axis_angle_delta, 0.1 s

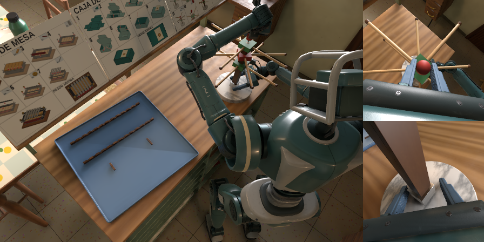R 565 53 860, 2 85 -52, 100 -2 0, 67. L 560 49 1186, 55 -17 -82, -29 -96 0, 30. Base. Camera -319 466 1916, 53 -9 -84, -10 -99 4

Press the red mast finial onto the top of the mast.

right position: -0.3 -0.4 -2.6; rotation: -1.00 0.07 0.02 3.1
left position: 0.4 0.0 -0.3; rotation: -0.07 0.99 -0.14 0.2; gripper: 0.0
